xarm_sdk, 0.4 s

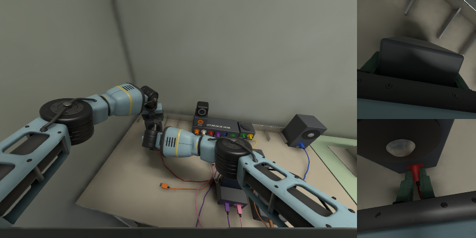R 571 135 46, 63 10 -77, 16 -99 0, 13. L 672 151 116, 28 5 -96, 16 -99 0, 90. Base. Head 0 40. Camera 113 0 590, 77 0 -64, 0 -100 0
right.set_servo_cartesian([570.8, 134.8, 46.0, 179.9, -39.9, 9.4])
right.set_gripper_position(103)
left.set_servo_cartesian([671.9, 151.3, 116.0, -180.0, -16.8, 9.0])
left.set_gripper_position(695)
base.move(0.0, 0.0, 0.0)
head.move(0.1, 40.1)

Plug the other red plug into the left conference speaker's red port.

right.set_servo_cartesian([578.7, 131.7, 45.7, 179.6, -40.8, 9.0])
right.set_gripper_position(1)
left.set_servo_cartesian([666.0, 149.0, 107.2, -179.6, -14.6, 9.0])
left.set_gripper_position(617)
base.move(-0.1, -0.2, 0.0)
